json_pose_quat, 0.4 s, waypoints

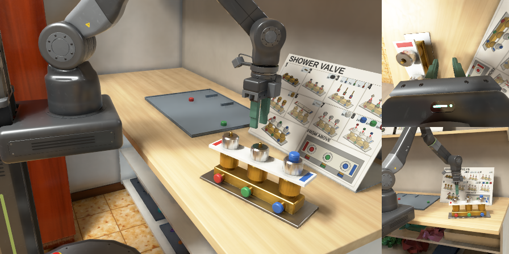R 512 -245 938, 0 -1 -100, 90 44 0, 35. Base. Camera 54 -951 1258, 33 86 -38, 94 -34 2
{"arm": {"position": [0.512, -0.245, 0.938], "rotation": [0.002, 0.529, 0.849, -0.003], "gripper": 0.035}, "base": [0.000, 0.000, 0.000]}

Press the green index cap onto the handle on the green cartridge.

{"arm": {"position": [0.536, -0.086, 0.903], "rotation": [0.000, 0.528, 0.850, 0.001]}}
